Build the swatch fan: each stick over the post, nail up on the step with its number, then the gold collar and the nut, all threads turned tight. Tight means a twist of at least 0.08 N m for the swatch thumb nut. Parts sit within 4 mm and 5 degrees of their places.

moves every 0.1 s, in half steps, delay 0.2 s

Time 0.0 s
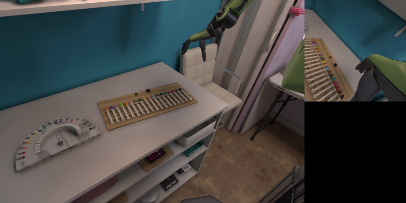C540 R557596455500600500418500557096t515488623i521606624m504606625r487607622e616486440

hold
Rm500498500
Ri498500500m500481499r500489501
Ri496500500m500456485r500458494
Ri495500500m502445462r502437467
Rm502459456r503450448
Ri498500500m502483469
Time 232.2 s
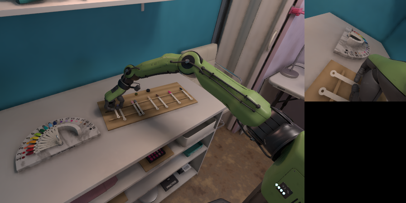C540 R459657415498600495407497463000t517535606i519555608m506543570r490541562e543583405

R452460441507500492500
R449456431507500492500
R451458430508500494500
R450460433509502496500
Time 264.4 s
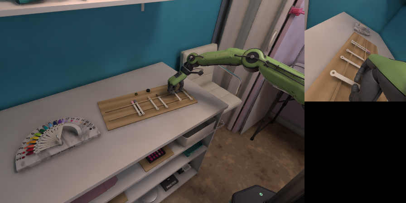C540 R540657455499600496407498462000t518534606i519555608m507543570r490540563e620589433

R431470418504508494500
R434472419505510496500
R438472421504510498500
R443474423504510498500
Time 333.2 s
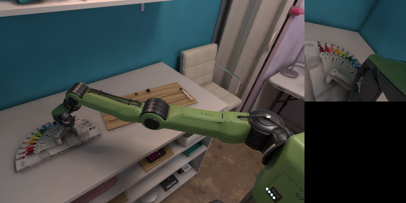C540 R413649379501600499406501533000t518535607i519556608m507543571r490540563e508607359

R517520494500514500500
R514516493500512500500
R509510496
R504502498500502500500
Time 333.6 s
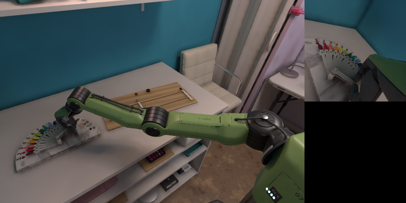C540 R416652378501600499409501541000t518535607i519556608m507543571r490540563e509617359

hold
R500500500
Rt500502499i500499500m500500499
Rt500501500m500500499
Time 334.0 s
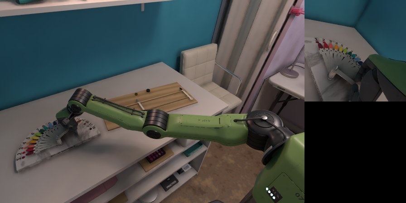C540 R416653377500600499410501543000t518535607i519556608m507543571r490540563e510620359

Rt500499500i500501500m500500501
Rt500497500i500502500m500500501
Rt500496500i500504500
Rt500498500i499506500m500500501r500500501
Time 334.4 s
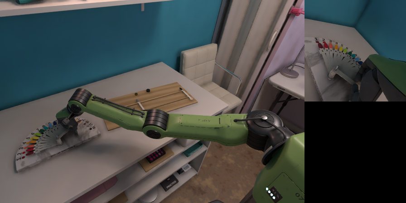C540 R416653378500600499410501543001t518534607i519557608m507543571r490540563e510620359

Rt500499500m500500502r500500502
Rr500500503
Rm500500502
hold
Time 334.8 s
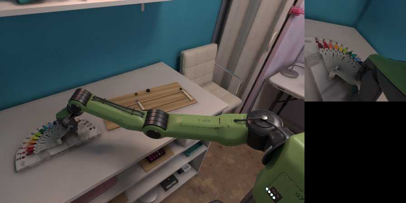C540 R416653378500600499410501543006t518532607i518562608m507543573r490540564e510620359

hold
R500494500
R500488500
R500482500
R501476506501500502500
R499472538508504512500
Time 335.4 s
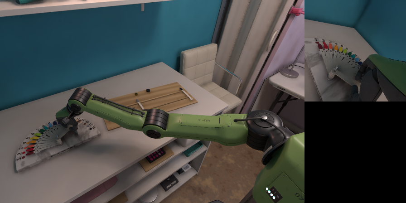C540 R416651378500600499409501542006t518532607i518563608m507543574r490540566e510619359

R497470577515508522500
R500472598519510526500
R505472598520510528500
R511474592521510530500
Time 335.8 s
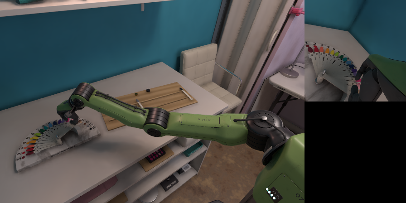C540 R415645389490599506412488545006t518532607i518563608m507543574r490540566e513623366

R516476588522510532500
R522480583522508532500
R527486578523506529500
R532492571523502529500
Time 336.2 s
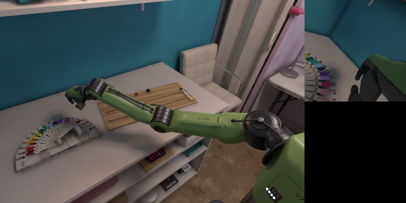C540 R416640406472594520419465548006t518532607i518563608m507543574r490540566e518630375

R538498566524498531500
R543504557523492529500
R548508548519484526500
R549516532516476519500
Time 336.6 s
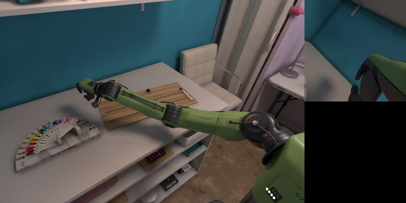C540 R423638424450578537432438539006t518532607i518563608m507543574r490540566e537639395

R547524519511470510500
R543532510507466501500
R539534503503464492500
R538534500499464485500
